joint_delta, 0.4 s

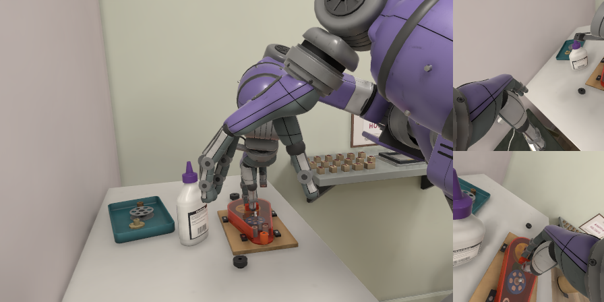R joints 147 10 -111 101 -75 108 -11, 454 -54 958, 0 0 -100, 7 -100 0, 7, tips 15 35 125, 25 56 126, 7 59 125, -10 43 56. L joints -43 105 112 118 91 -89 32, 458 285 1108, 0 0 -100, -98 20 0, 96, tips 15 12 123, 21 -106 124, 4 -106 125, -13 -107 122. Torso joints 349. Base. Camera 491 721 1261, 1 -97 -23, -100 0 -5

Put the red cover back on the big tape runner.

R497495499494499500500493t502512497i498493498m499496498r500500500 B500500500
